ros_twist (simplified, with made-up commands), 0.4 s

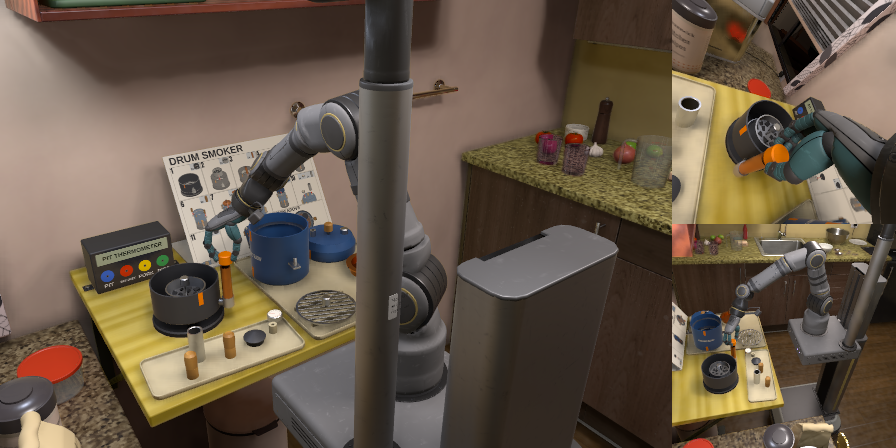R 489 117 160, 0 0 -100, 71 70 0, 22, tips 13 20 104, 20 54 105, 5 55 105. Base. Camera -489 519 718, 74 -52 -43, -57 -82 0

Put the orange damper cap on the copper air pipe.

twist: {linear: {x: 0.001, y: 0.002, z: -0.030}, angular: {x: -0.02, y: 0.02, z: 0.00}}
gripper: {position: 0.007}
thumb: {thumb_x: 0.000, thumb_y: 0.000, thumb_z: 0.000}
index: {index_x: 0.000, index_y: 0.000, index_z: 0.000}
middle: {middle_x: 0.000, middle_y: 0.000, middle_z: 0.000}
cmd_vel: {linear: {x: 0.000, y: 0.000}, angular: {z: 0.000}}
